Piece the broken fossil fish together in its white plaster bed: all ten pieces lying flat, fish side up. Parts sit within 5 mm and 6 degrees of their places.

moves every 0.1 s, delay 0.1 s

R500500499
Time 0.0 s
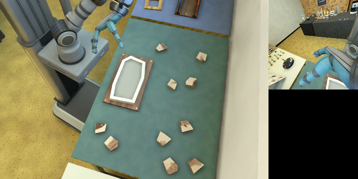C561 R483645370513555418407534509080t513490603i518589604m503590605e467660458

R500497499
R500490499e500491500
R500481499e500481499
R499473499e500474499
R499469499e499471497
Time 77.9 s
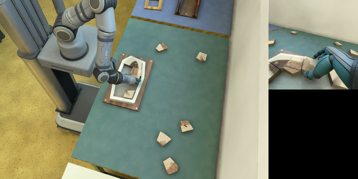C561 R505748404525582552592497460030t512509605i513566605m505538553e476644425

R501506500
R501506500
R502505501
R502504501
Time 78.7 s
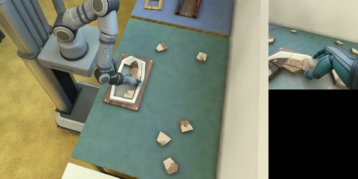C561 R506751404525582552592497460030t512509605i513566605m505538553e477646425

hold
Rt502517498i501484497
Rt501506500i501494500
Rt500499500i500501500
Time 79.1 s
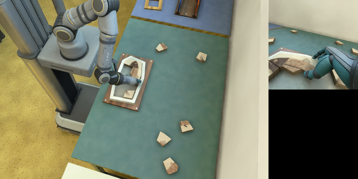C561 R505751404525582552592497460030t513509605i513566605m505538553e478646425

Ri500501500
Rt500498500i500501500
Rt500498500i500502500
Rt500496500i500505500m500500501
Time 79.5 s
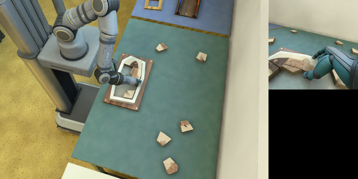C561 R505751404525582552592497460034t512506605i513568605m505538553e477646425

Rt500497500m500499504
Rt500499500m500500505
Rt500501500m500500505
Rm500500505
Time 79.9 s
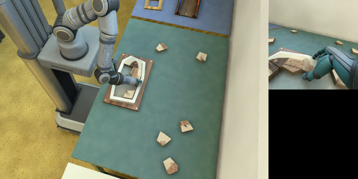C561 R505750404525582552592497460038t512504605i513573605m505537558e477646425

Rm500499504
hold
hold
R500492499t500494500i500506500m500500501
R501484500500499500500t500489500i500512500
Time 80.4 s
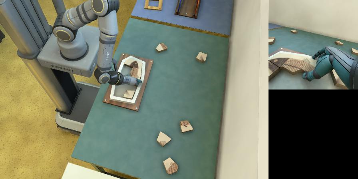C561 R505750404525582552592497460037t512505605i513573605m505536562e477646425

R504477506497497501500
R509474514494493502500
R517480526487487504500e474473532
R525488538481482506500e474476538
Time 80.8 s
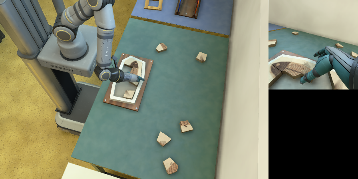C561 R507744407522584549593497464054t512494605i513585605m505537562e470638431

R533494549474477506500e474480541
R537497558470473506500e474484540
R539498563467470503500e477490539
R540498565466470501500e483497540
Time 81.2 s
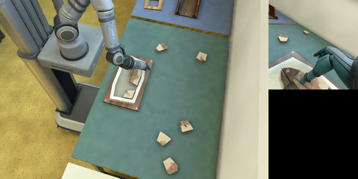C561 R517742422505596527600497491054t512494605i513585605m505537562e462632444

R540499566465470497500
R539500566466470494500
R537505566466469491500e494523561
R535510564468470489500e493536572
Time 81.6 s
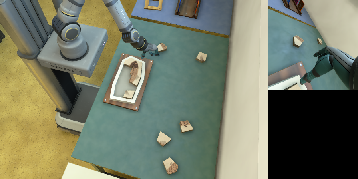C561 R531742442505599489597498526054t512494605i513585605m505537562e460635460

R532515558472473488500e491547574
R527516550477476487500
R521515537483482489500
R514512525488487491500
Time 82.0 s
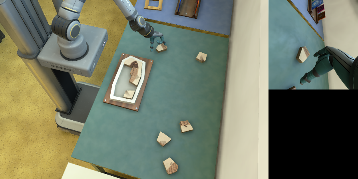C561 R541747460524590463584500554054t512494605i513585605m505537562e457650481

R508509513
R504507505
hold
hold
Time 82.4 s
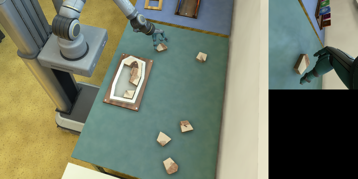C561 R545749464532585458579500561054t512494605i513585605m505537562e456656487

hold
R500500499
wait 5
R501500499
hold
hold
hold
R500508498500499500500t500502500i500498500
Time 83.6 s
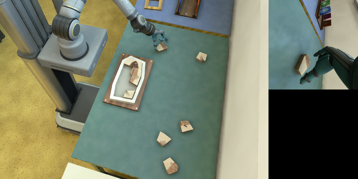C561 R545750464532585458579500561054t512494605i513585605m505537562e456657487

R500515497t500504500i500496500
R500517497t500504500i500496500
R500512498t500503500i500496500
R500506499t500503500i500495500
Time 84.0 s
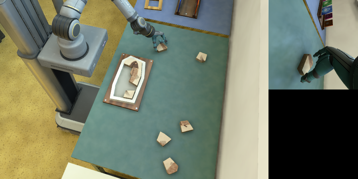C561 R545754464533585458579500562047t512498605i513580605m505537562e457661489

Rt500503500
R500501499t500503500i500496500
Rt500503500i500496500
Rt500503500i500496500
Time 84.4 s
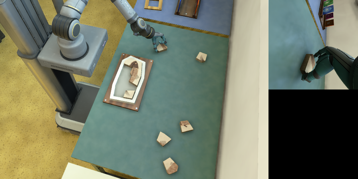C561 R545755464533585458579500562039t512503605i513573605m505537562e457662489

Rt500503500i500496500
Rt500501500i500498500
Rt501509500i501490500m500500498
Rt501516500i501483499m500500497
Rt501519499i501481498
Rt501520499i501480498m500500497
hold
Rm500500497
Rt501520498
hold
Rm500500498
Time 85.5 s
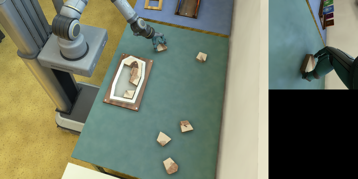C561 R545755464533585458579500562037t513504605i512571606m505537556e457662489

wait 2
R500492499m500500498
R500483499500501500500
R499474497500504500500
R497470494500509500500m500501499
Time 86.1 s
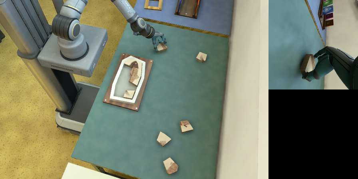C561 R545753464532585458579500561037t513504605i512571606m505537553e456658487

R494470489500518500500
R491473484500527500500
R489481481500535500500
R487489477500541500500
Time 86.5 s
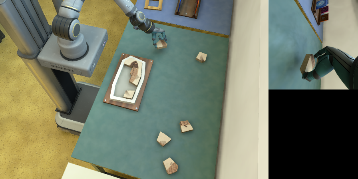C561 R542743460523585452590500543037t513504605i512571606m505538553e451651485

R486496475500544500500
R485499474500545500500
R486499473500546500500e509510503
R486499472500546500500
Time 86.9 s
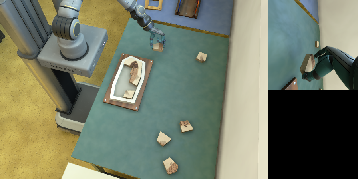C561 R537742452498585447600500496037t513504605i512571606m505538553e451653487

R486499471500546500500
R485500472499546501500
R485500471500546501500
R485500471500545501500
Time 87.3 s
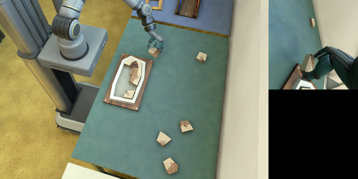C561 R531742443471585455584500446037t513504605i512571606m505538553e458657486

R484499470500545500500t499520498
R484499470500545500500
R484499470500546500500
R484499470500546501500
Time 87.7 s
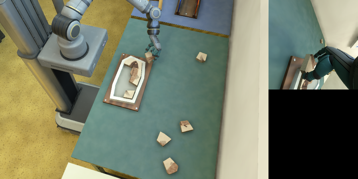C561 R526742435453585476546500411037t511504604i512571606m505538553e468662481

R483500470500546501500
R483500470500545501500t502520499i502480497
R482500469500545500500
R482499469500545500500
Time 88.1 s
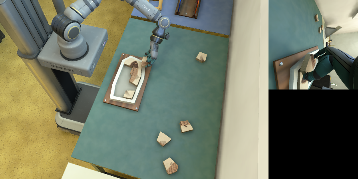C561 R520742426447585502496500400037t511504604i513571606m505538553e478666472

R481499469500546500500
R481499470500546501500
R481499470500546501500e520508463
R480499470500545501500e517507463
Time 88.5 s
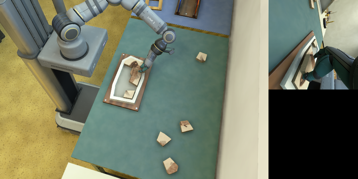C561 R514742417455585528446500416038t512504604i513570605m505538553e486668460

R480499470500545500500e514504463
R480499471500545500500
R480499471500545500500
R479499471500545500500
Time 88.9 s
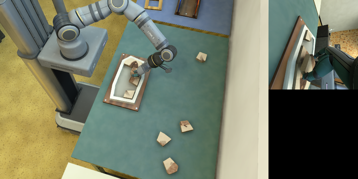C561 R508742409475585547412500453038t512504604i513570605m505538553e490669448

R479501472500546500500
R479502473500545500500e500492458
R481503476500540500500e498492462
R484503479500534500500e496490466
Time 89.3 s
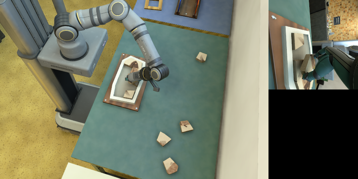C561 R502742400501585553400500503038t512504604i513570605m505538553e490667435

R488503485500526500500e495491473
R492503490500518500500e495491480
R495503494500510500500
R498504497
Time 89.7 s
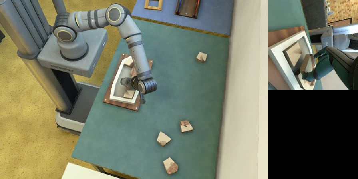C561 R499744395516585551405500532038t512504604i513570605m505538553e488665427

hold
hold
hold
hold
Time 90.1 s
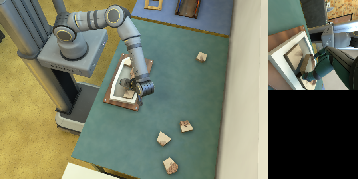C561 R498745395518585550406500534038t512504604i513570605m505538553e488665427

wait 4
Rt502521499i501482498
R500502500500501501500
R500504500
R501506500499501502500
R501506499
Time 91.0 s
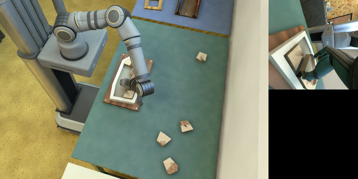C561 R498746395517585550406499534037t513504605i512571606m505538553e489666427

R501506499
R500505499
R500505499
R500505500
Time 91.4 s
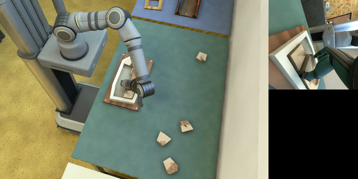C561 R499748395516586549406498535037t513504605i512571606m505538553e489667426

R500506500
R501506499
R502505498
R503503498
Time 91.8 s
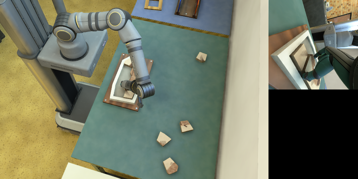C561 R499750394516586549406498535037t513504605i512571606m505538553e490668426

R503502499
hold
hold
hold
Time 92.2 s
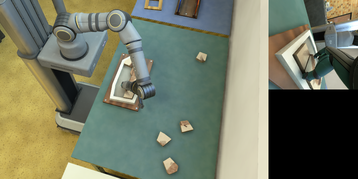C561 R500750394517586549406498535037t512504605i512571606m505538553e490669425

Rt501512500i501488499
Rt500502500i500498500
Rt500499500i500501500
Rt500498500i500501500
Rt501498500i500501500
